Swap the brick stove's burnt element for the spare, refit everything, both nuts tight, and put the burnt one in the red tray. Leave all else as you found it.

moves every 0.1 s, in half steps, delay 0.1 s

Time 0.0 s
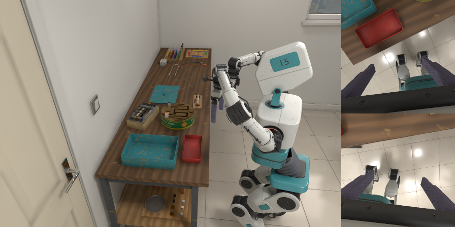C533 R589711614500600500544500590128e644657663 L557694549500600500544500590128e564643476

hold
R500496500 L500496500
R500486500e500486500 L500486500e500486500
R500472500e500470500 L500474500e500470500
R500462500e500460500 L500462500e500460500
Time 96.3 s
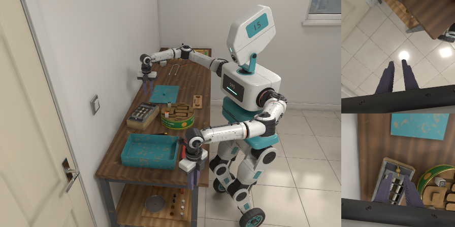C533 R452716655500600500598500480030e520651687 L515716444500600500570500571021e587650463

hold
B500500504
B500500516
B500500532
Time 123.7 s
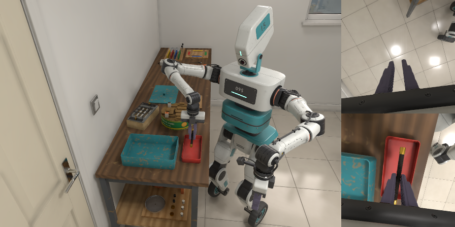C533 R522731545499600500599501485013e491646610 L575716417500600500539500592021e636650462

R500500500
hold
R500502500
R500520500
R502542499499502498500
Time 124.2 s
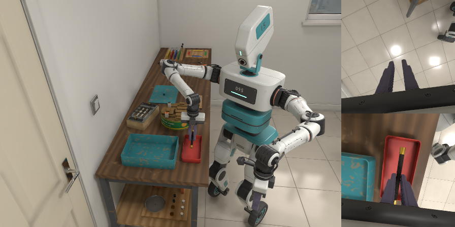C533 R522732544499600500599501485013e491646610 L575716417500600500539500592021e636650462

R502560499
R499566498
R499554498
R500538500
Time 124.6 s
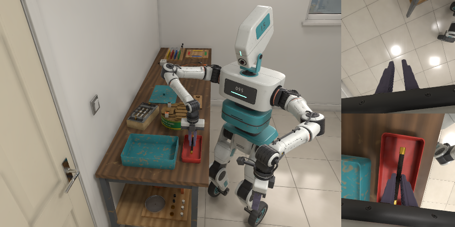C533 R522744544500600500599500485013e490653608 L575716417500600500539500592021e636650462

R500526500
R500520500500500500511
R500512500
hold
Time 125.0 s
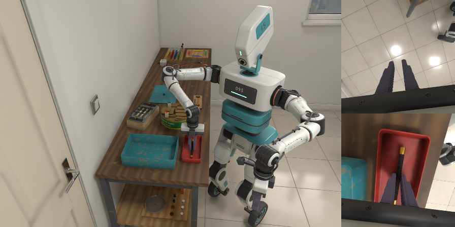C533 R522751544500600500599500484013e490656606 L575716417500600500539500592021e636650462

hold
hold
hold
hold
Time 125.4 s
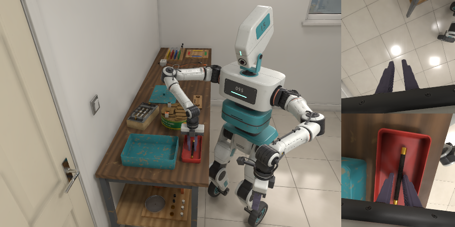C533 R522751544500600500599500484024e490657606 L575716417500600500539500592021e636650462

hold
hold
hold
hold
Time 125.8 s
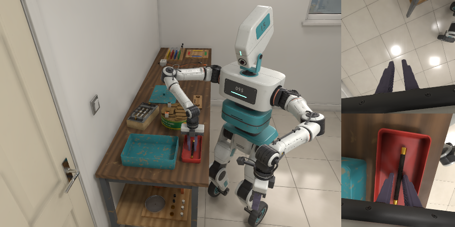C533 R522751544500600500599500485024e490657606 L575716417500600500539500592021e636650462

hold
R500478500
R500454500e502470508
R500428500
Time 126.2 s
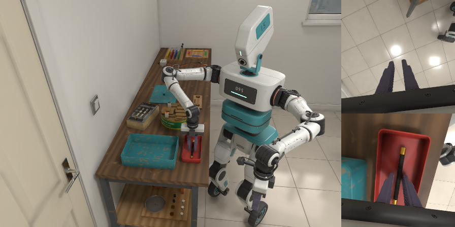C533 R522749544500600500599500484024e490656607 L575716417500600500539500592021e636650462

R500408500
R500398500
R501396502500500500540
R500400500500500500540
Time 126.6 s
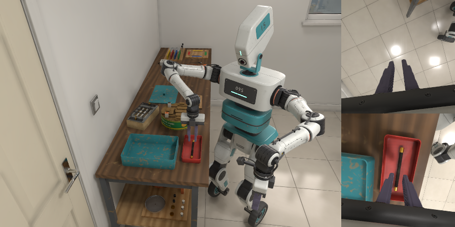C533 R522730544500600500599500485024e491646611 L575716417500600500539500592021e636650462

R500410500502500499540e514456510
R500430500502500499540
R500454500500500500539
R500478500
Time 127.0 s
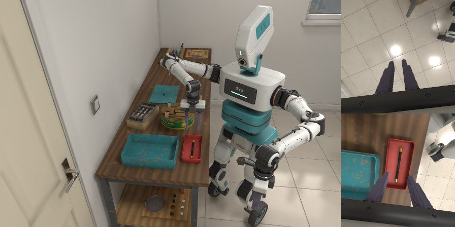C533 R522710544500600500599500484062e493637614 L575716417500600500539500592021e636650462

R500494500
hold
hold
hold
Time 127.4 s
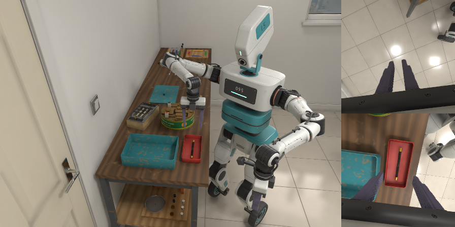C533 R522707544500600499599500484080e494636614 L575716417500600500539500592021e636650462

hold
hold
hold
hold
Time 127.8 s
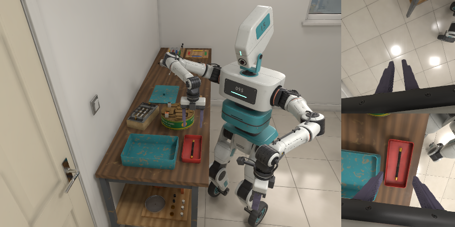C533 R522707544500600500599500484080e494636614 L575716417500600500539500592021e636650462

hold
hold
hold
hold
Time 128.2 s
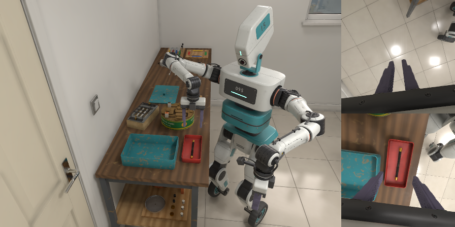C533 R522707544500600500599500484080e494636614 L575716417500600500539500592021e636650462

done
